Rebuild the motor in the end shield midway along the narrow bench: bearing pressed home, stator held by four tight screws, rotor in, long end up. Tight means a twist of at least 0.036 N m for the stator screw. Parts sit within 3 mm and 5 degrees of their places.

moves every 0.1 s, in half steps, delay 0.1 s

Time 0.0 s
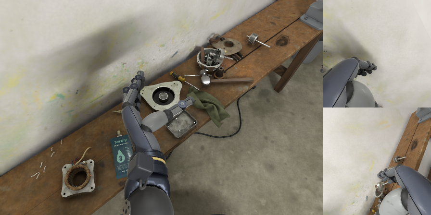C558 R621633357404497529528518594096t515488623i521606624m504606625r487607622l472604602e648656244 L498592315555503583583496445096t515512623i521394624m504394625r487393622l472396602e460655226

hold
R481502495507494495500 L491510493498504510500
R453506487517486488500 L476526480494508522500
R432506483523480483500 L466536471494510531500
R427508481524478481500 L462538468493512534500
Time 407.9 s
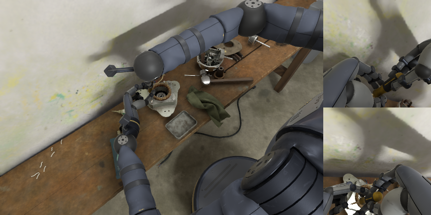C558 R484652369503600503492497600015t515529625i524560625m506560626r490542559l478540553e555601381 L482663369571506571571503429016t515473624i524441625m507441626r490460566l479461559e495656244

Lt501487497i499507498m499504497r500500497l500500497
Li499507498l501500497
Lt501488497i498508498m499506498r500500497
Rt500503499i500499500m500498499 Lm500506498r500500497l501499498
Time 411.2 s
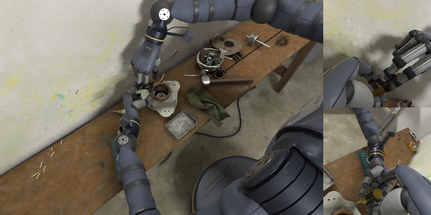C558 R484652370499600502461501408033t515523625i524571626m506571626r490540566l478539560e567605398 L482663369571506571571503429014t515471624i524443626m506442625r490458556l478458551e496656244

R497500499502434499500
R500500496502464499500
R500500496
hold
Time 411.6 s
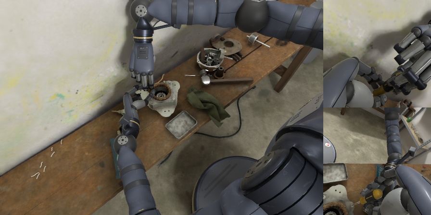C558 R484652369498600502498502400033t515523625i524571626m506571626r490540566l478539560e558603387 L482663369571506571571503429014t515471624i524443626m506442625r490458556l478458551e496656244

hold
hold
Rt500504500i500496500m500497500
Rt500506500i500494500m500494500
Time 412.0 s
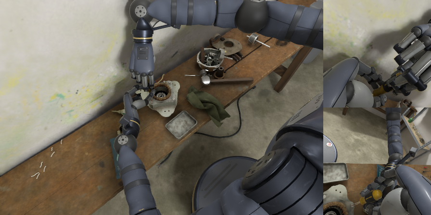C558 R484652369498600502498502400033t515523625i524571626m506571626r490540566l478539560e558603387 L482663369571506571571503429014t515471624i524443626m506442625r490458556l478458551e496656244

Rt500506500i500494500
Rt500506500i500494500m500494500
Rt500505500i500494500m500494500
Rt500505500i499494500m500494500
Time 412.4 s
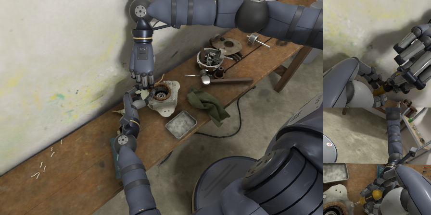C558 R484652369498600503498503400019t515530625i524564626m506564626r490540566l478539560e558603387 L482663369571506571571503429014t515471624i524443626m506442625r490458556l478458551e496656244

Rt500501499i499499499m500494499
Rt500503499i499496499m500498499
Rt500508497i499494498m500498498l501500499
Rt501511497i499493498m500497498r500500497l501500497
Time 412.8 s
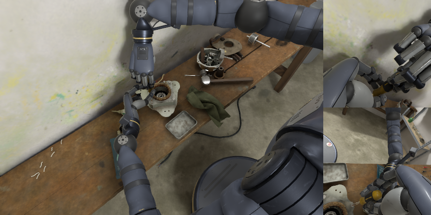C558 R484652369498600503498503400016t515530625i524562626m507560626r490540566l478539560e558603387 L482663369571506571571503429014t515471624i524443626m506442625r490458556l478458551e496656244

hold
Rr500500497 Lt500489497i499506498m500504498r499499500
Rm499496499r500500497l501500497 Lt500496499i499503499m500502499r500499500
Lt500501500i500499500m500499500r500501500
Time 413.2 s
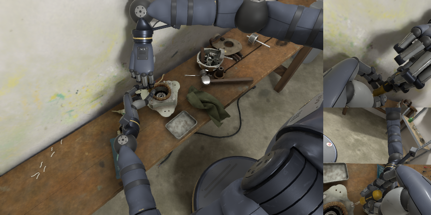C558 R484652369498600503498503400014t515532624i524562626m506560625r490540562l479539556e558603387 L482663369571506571571503429014t515471624i524442626m507441625r490457556l478458551e496656244

Lt500502500i500498500m500498500r500501500
Rr500500497l500500498 Lt500503500i500497500m500497500
Lt500504500i500496500m500496500
Lt500505500i500490500m500492500r500500503l500502503
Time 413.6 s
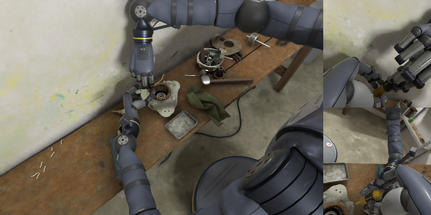C558 R484652369498600503498503400014t515532624i524562626m506560625r491540559l479539553e558603387 L482663369571506571571503429021t515475624i524439626m507438625r490458556l478458551e496656244

Rr499501498l500501499 Lt500501500r500501503l500501503
Li500495499r500501507l501502506
Ll501501504
Rt500510498r500502499l500501499 Ll500500503
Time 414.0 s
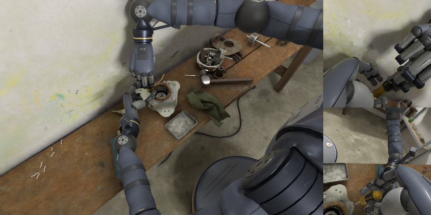C558 R484652369498600503498503400014t515532624i524562626m506560625r490541557l479540552e558603387 L482663369571506571571503429029t515476624i524431625m507431625r490460562l478460556e496656244

Lr500500502l500500502
Lt500499500r500500502
Lr500500502
R502500499500502500500 Ll501500501
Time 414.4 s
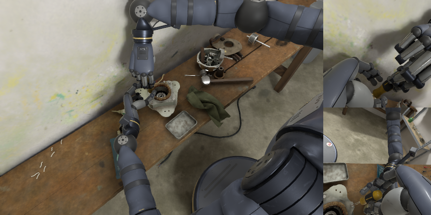C558 R484652369498600503498503400014t514532625i524561626m506560626r490542557l478541551e558603387 L482663369571506571571503429029t515475624i524431625m507431625r490459565l478460558e496656244

R501500502501526502500
R501500502499558503500e559510577
R504500505497578503500 Ll500501501
R506500504496586502500t503511497m500495498r500501499l500501500e574496577
